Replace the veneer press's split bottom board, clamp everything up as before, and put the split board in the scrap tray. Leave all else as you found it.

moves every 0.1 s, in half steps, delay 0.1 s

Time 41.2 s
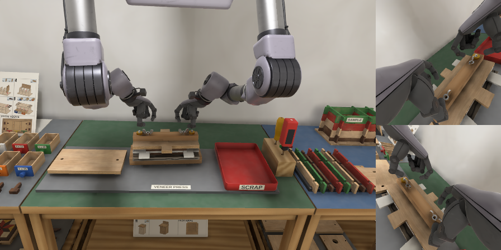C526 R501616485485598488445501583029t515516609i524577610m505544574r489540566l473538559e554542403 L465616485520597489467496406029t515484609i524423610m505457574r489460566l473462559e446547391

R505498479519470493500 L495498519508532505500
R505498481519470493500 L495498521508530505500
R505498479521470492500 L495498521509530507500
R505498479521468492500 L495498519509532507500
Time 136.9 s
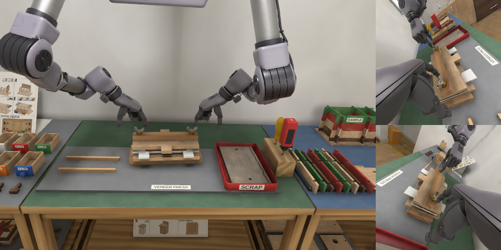C526 R525619492499600501400499505051t515502624i525592626m505543575r489540566l473538559e559549420 L450619481500600501404500471053t515499624i525406625m505456574r489460566l473462560e405538409

Li500501500
R500500496499494498500t500502500i500497499 L504500494497500499500t500498500i500503500
R490496506502484499500t500505495i500495494 L511496496497492499500t500495496i499507497
R477492518504474500500t500509490i500493489 L518492495497484499500t500491491
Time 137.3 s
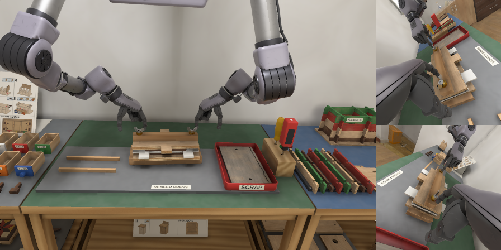C526 R525619492500600501400500504049t515502624i524589626m505543575r489540566l473538559e558549420 L451619481500600500405500470052t515498625i525407625m505456574r489460566l473462560e405538409

R464492525506470500500t500510486i500492486 L519490499497482497500t500490487i500499501
R451494523506470500500t500510488i500492489 L516494502495482498500t500490487
R441496508504470500500t500510493i499491494 L515496505497482499500t500490492i500497502
R443498490505470502500t500511497i499490498 L515498505497480499500t500490496
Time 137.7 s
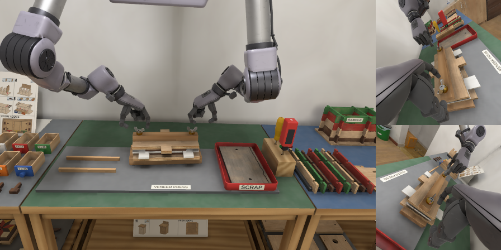C526 R517617497499600505401500484032t516514611i524578611m505543575r489540566l473538559e550553426 L454617481501600498409500459039t515486612i525409625m505456574r489460566l473462560e408537406

R456498470505472502500t500510499i499489500 L510500505497480497500t500490499
R474500461505470502500t500510500i499489500 L509502507497482497500t500490500
R490502463505470502500t500508500i500495500 L506504504497482499500t500500499i499505501
R501506474505472502500t500502500i500499500 L506504504497482499500t500505500i500501500
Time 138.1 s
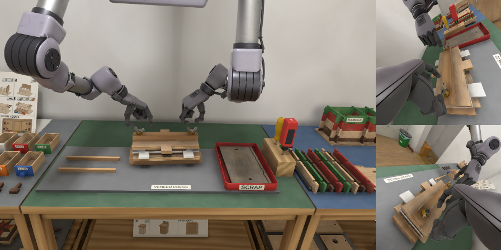C526 R508617492496600508408500462013t515526608i523565610m505543575r489540566l473538559e539553425 L457617482503600495416500446027t515474609i525409625m505456574r489460566l473462560e412537405

R505508485505472502500t501498499i500495498m500500498r500500499 L504508500497480497500t500503500i500504497
R504512494505474502500t500494500i500498500m500500499r500500501 L499512498497482497500t500496500i500505491
R503514501503484501500t500499500 L497514497t500491500i500509487
R503518501t499504500m500500501 L497516497t500493500i500509487
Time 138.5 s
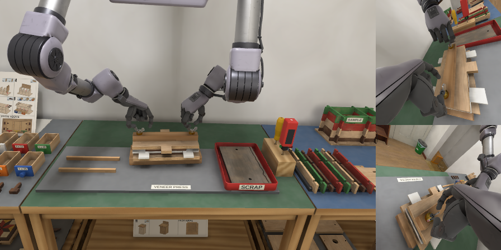C526 R508619488493599512417500443009t516527608i522560609m505543574r489540565l473538559e539553424 L457619482505600494424500435026t515476608i524415622m505456574r489460566l473462560e414536404

R503516503t500506498i500496498m500500499r500500499 L497516499i499509492
R503512503500502500500t501506497i500494497r500500498l500500499 L497514499t500504500i499510497
R501506504498506501500t501502499i500497499 L497506499503504501500i499510499
R500502500497512499500t500498501i500504501m500500501r500499500l500500501 L500502500503512501500i500505500
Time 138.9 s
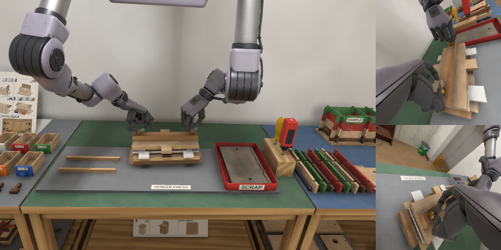C526 R508622489492599511419500441005t515531607i522559608m505543573r489540566l473538559e539553426 L457622482505600493425500434014t516469608i523425610m505456574r489460566l473462560e414537404

R500502500496522500500t500496502i501508502r500500501l500500501 L500500500503522503500t500501500i499505500
R500502500496530500500t500496502 L500500500505528502500t500499500
R502500499493534498500t500497501r500500501 L502500499506534504500t501498499i500504499m500500499l500500499
R502500499493536498500 L502500499506536504500t500502500i500501500m500501500l500501500
